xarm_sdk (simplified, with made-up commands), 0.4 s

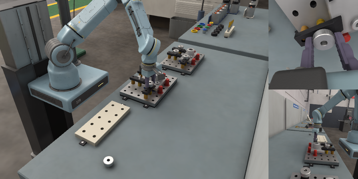R 468 140 91, 1 0 -100, 21 98 0, 35. Base. Camera 871 -672 667, -42 72 -56, 86 51 0
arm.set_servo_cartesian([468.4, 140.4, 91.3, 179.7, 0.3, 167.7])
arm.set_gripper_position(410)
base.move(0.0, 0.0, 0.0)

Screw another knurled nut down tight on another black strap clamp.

arm.set_servo_cartesian([468.7, 140.3, 90.3, 179.7, 0.2, 168.2])
arm.set_gripper_position(566)
